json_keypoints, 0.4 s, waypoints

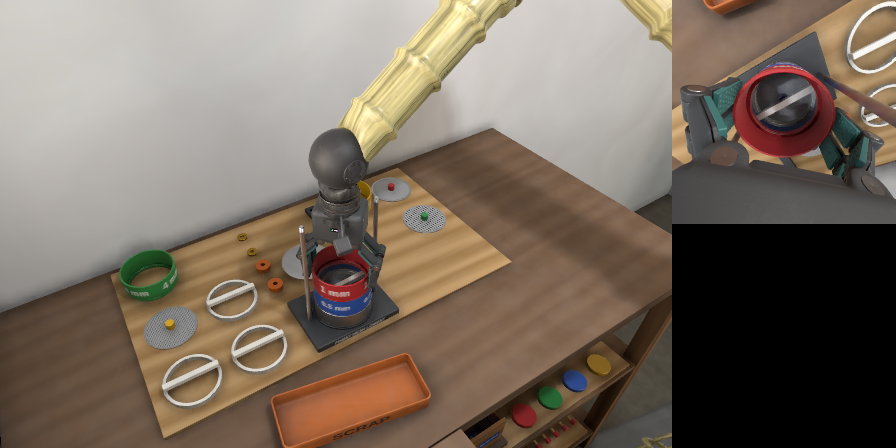R 714 -38 115, 0 0 -100, 97 24 0, 102. Base. Camera 424 496 748, 37 -66 -65, -88 -47 -3
{"arm": {"points": [713.5, -38.6, 235.4, 654.3, -53.0, 115.3, 772.7, -23.7, 115.4]}, "base": [0.0, 0.0, 0.000]}

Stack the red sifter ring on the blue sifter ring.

{"arm": {"points": [713.1, -39.0, 234.7, 649.1, -54.8, 114.6, 777.2, -23.1, 114.7]}, "base": [0.1, 0.0, 0.000]}
